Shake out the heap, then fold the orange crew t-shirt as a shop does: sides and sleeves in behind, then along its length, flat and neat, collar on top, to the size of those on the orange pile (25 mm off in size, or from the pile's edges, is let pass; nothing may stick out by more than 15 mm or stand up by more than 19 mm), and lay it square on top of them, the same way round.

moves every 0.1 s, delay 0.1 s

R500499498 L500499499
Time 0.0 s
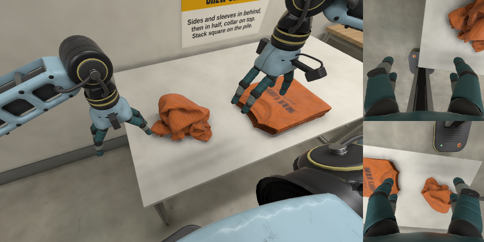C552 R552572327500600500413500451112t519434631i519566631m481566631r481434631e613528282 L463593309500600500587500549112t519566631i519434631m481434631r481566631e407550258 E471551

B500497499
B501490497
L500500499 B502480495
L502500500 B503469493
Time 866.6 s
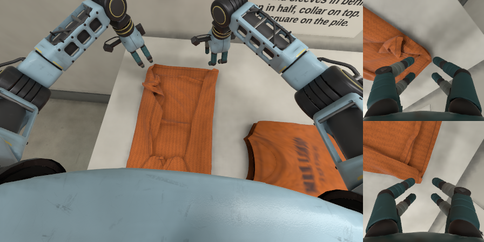C567 R533617368502597525478476594032t519476631i519524631m481524631r481476631e578570293 L465618366519597513449499586034t519525631i519475631m481475631r481526631e413575296 E506566

R505499495499490497500 L492501489493481491500
R505499495499490498500 L493501489493482491500e489502492
R506499495499490498500 L493501489492482491500
R506499495499490498500 L494501489492482491500
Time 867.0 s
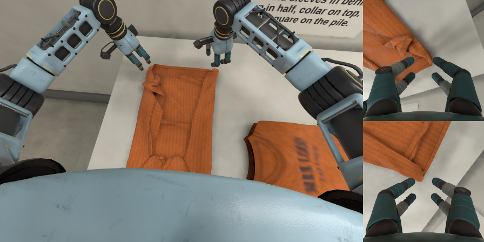C567 R534617367502597524466478592032t519476631i519524631m481524631r481476631e580570293 L463619363526596510432511573034t519525631i519475631m481475631r481526631e409576293 E506566

R506499495499489497500 L494502489492482492500
R506499495499487497500 L495503489491482492500
R506499495499485496500 L494505488489483493500
R507499495498483496500 L495507488488484493500
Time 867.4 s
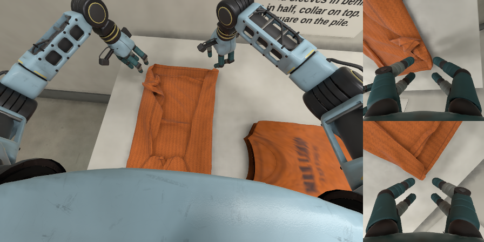C567 R536617365502597524454480586032t519476631i519524631m481524631r481476631e582570292 L461620360534594507420524556034t519525631i519475631m481475631r481526631e406577289 E506566

R507500495498482496500 L495510488487484493500
R507500495498481496500 L495511488487484493500
R507500495498481496500 L495513489487484493500
R507499495498481496500 L496514490487484493500
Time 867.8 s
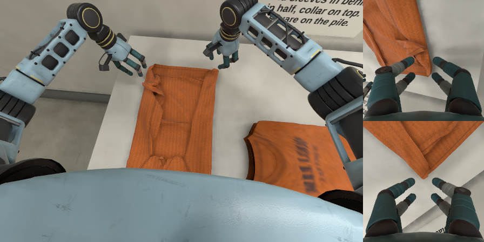C567 R538617364502597522436484575032t519476631i519524631m481524631r481476631e584569292 L459623356541591501415538535034t519525631i519475631m481475631r481526631e404579287 E506566

R506499495498482496500 L497514491487484493500
R506499496498481496500e505494500 L499514493489486494500
R506500496499481496500e505494500 L499513495492489496500
R506499496499480496500 L501513496495493497500
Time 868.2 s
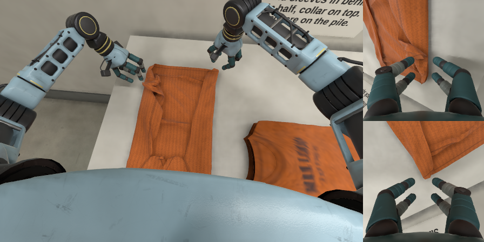C567 R540617363502598521421489560032t519476631i519524631m481524631r481476631e586568291 L459628353548588496414548514034t519525631i519475631m481475631r481526631e404581284 E506566

R505499496498479496500 L503512497
R505499496498479496500 L505512497
R504500497498479496500 L507512498
R504500497498479496500 L509513498
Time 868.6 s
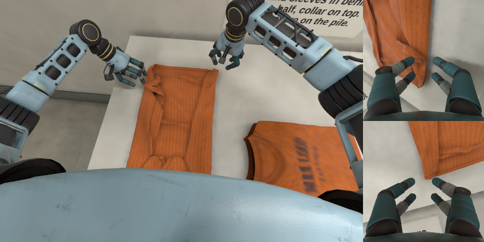C567 R542617362502598519408494539032t519476631i519524631m481524631r481476631e588567291 L459632353550586495414550508034t519525631i519475631m481475631r481526631e404583284 E506566

R504499497498479496500 L510513498
R503499497498481496500 L510512499
R502499497499484497500 L509510499
R502499498499489498500 L507507499
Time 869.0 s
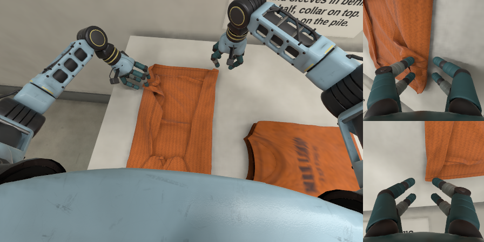C567 R543617362502598518401499517032t519476631i519524631m481524631r481476631e589566291 L462637352550586495414550509034t519525631i519475631m481475631r481526631e406585284 E506566

L504503499
hold
R500500499500499500500
hold
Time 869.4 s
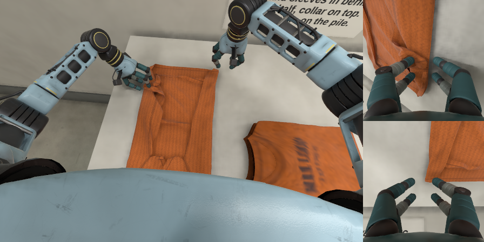C567 R543617361502599517400500510032t519476631i519524631m481524631r481476631e589565291 L464638352550586495414550509034t519525631i519475631m481475631r481526631e407586284 E506566

hold
Lt500496500i500505500m500505500r500495500
hold
Lt500496500
Lt500496500i500505500m500505500r500495500
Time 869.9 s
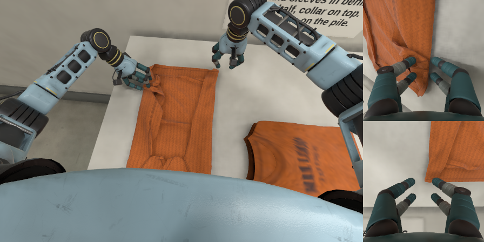C567 R543617361502598517400500509032t519476631i519524631m481524631r481476631e589565291 L464638353550586495414550509027t519522631i519479631m481478631r481522631e407586284 E506566

Lt500496500i500505500m500505500r500496500
Lt500496500r500496500
Lt500496500i500505500m500505500r500496500
Lt500496500i500505500m500504500r500496500
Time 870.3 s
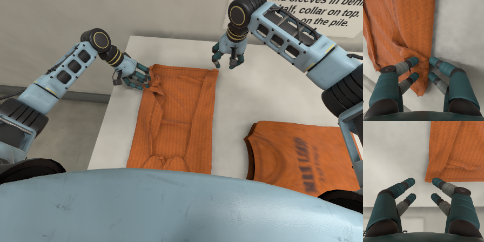C567 R543617361502598517400500509032t519476631i519524631m481524631r481476631e589565291 L464638353550586495414550509018t519518631i519483631m481483631r481518631e407586284 E506566

Lt500496500m500504500r500496500
Lt500496500i500505500m500505500r500496500
Lt500496500i500505500r500496500
Lt500496500i500505500m500505500r500496500
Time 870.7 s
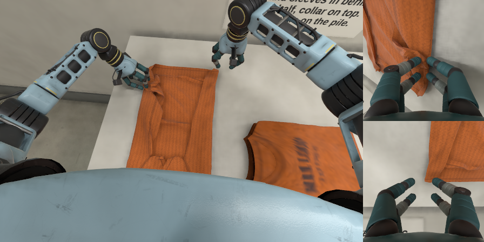C567 R543617361502598517400500509032t519476631i519524631m481524631r481476631e589565291 L464638353550586495414550509008t519513631i519488631m481488631r481513631e407586284 E506566

Lt500496500i500505500m500505500r500496500
Lt500496500i500505500m500505500r500496500
Lt500496500i500505500m500505500r500496500
Lt500495500i500506500m500505500r500501500
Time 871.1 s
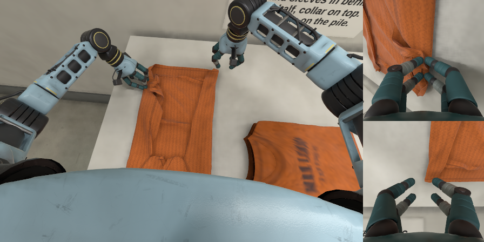C567 R543617361502598517400500509032t519476631i519524631m481524631r481476631e589565291 L464638353550586495414550509000t519509631i519493632m481494631r481508631e407586284 E506566

Lt500494500i500507499m500505500
Lt500498499i500504498m500502499r500498499
Lt500489495i500517492m500513494r500484494
Lt499481490i500528483m500524485r500473486
Lt499476486i500535476m500530478r500468480
